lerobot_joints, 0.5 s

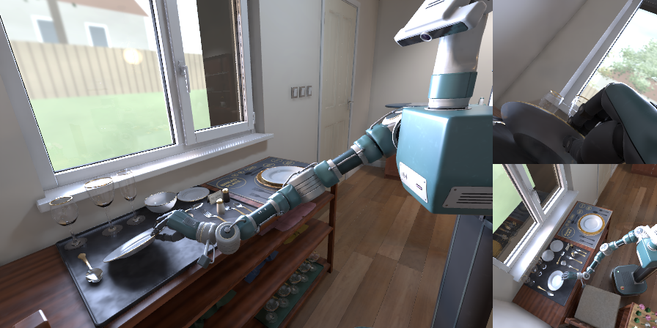R joints 56 0 -72 47 -60 -51 111, 799 72 845, 89 -5 -45, 45 3 89, 0, tips 16 40 122, 21 52 126, 4 50 125, -12 51 121, -28 49 110. Torso joints 603. Base. Camera 391 605 1245, 20 -93 -31, -98 -19 -7
{"j1.pos": 55.9, "j2.pos": -0.1, "j3.pos": -72.4, "j4.pos": 47.0, "j5.pos": -59.7, "j6.pos": -51.2, "j7.pos": 111.0, "grip.pos": 0, "thumb_x.pos": 16.2, "thumb_y.pos": 39.8, "thumb_z.pos": 121.9, "index_x.pos": 21.5, "index_y.pos": 52.5, "index_z.pos": 125.8, "middle_x.pos": 3.7, "middle_y.pos": 50.3, "middle_z.pos": 125.1, "ring_x.pos": -12.1, "ring_y.pos": 50.8, "ring_z.pos": 121.5, "little_x.pos": -27.6, "little_y.pos": 49.1, "little_z.pos": 109.5, "t1.pos": 603.3, "forward.pos": 0.0, "left.pos": 0.0, "turn_left.pos": 0.0}

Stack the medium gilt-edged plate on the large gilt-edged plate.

{"j1.pos": 59.3, "j2.pos": 0.0, "j3.pos": -79.8, "j4.pos": 42.5, "j5.pos": -78.0, "j6.pos": -59.8, "j7.pos": 123.7, "grip.pos": 0, "thumb_x.pos": 19.2, "thumb_y.pos": 64.8, "thumb_z.pos": 109.9, "index_x.pos": 18.5, "index_y.pos": 30.5, "index_z.pos": 114.8, "middle_x.pos": 4.5, "middle_y.pos": 41.8, "middle_z.pos": 121.0, "ring_x.pos": -12.1, "ring_y.pos": 45.7, "ring_z.pos": 119.5, "little_x.pos": -27.5, "little_y.pos": 49.0, "little_z.pos": 109.5, "t1.pos": 603.4, "forward.pos": 0.0, "left.pos": 0.0, "turn_left.pos": 0.0}
